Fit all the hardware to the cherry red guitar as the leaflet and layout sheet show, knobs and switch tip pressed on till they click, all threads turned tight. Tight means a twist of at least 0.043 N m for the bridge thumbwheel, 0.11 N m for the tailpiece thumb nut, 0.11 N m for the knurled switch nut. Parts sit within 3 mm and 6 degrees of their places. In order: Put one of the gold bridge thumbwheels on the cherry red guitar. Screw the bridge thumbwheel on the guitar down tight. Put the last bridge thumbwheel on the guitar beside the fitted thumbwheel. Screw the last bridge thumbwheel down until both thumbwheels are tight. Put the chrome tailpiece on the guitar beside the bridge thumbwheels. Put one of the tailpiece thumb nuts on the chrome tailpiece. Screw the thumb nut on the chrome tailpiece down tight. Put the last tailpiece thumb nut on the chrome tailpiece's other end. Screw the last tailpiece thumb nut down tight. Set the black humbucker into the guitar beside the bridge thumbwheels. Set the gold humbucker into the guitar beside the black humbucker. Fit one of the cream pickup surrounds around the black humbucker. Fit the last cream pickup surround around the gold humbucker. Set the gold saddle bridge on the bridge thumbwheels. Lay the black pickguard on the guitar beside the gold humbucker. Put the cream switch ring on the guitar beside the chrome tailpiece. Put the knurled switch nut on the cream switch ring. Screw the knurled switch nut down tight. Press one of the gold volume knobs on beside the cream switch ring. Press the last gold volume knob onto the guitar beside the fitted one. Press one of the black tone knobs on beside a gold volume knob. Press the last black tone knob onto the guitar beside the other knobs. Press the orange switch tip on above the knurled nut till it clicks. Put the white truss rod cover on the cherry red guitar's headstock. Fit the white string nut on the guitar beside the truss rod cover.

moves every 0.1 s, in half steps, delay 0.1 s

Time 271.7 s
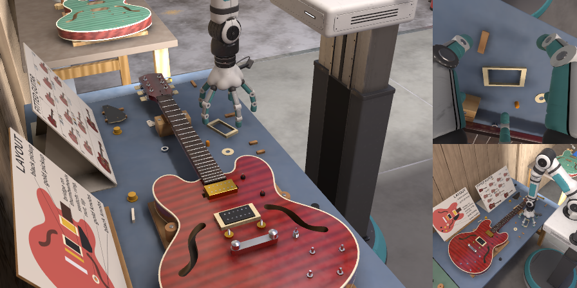C534 R500686566500600500479500402146t500419647i577475646m548566647r453565647l423475647e510522572

hold
R501502502
hold
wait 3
Rt500490498i495502500m494492501r506492501l510503501
hold
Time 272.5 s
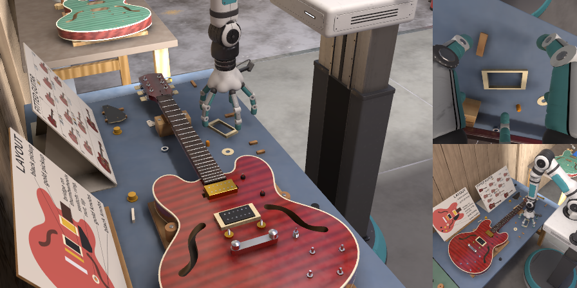C534 R500688566500600500477500403146t500419647i577475646m548566647r453565647l423475647e509524572

Rt500490497m494492501r506492501l509503501
Rt500492497m495494500r504494500l507503500
Rt500493497m496494499r504495499l506502499
Rm496495499r503495499l506502499
Rt500497499m497496499r503496499l504501499
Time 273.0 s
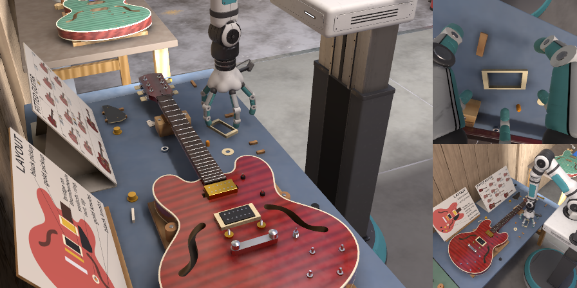C534 R500688566500600500477500403137t500404642i573477646m539554647r461554647l436479647e509524572

Rt500498500
Rt500498500r501499500
Rt500497499
Rt500497499
hold
R501500502
R501506502
R501514502
R501522502
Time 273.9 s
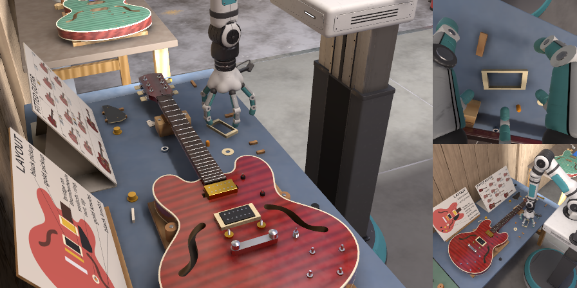C534 R500689566500600500477500403137t500398641i573477646m537551646r463551647l439480647e508524571

R501526502
R501528502
R499526503
R502522504
R502516504
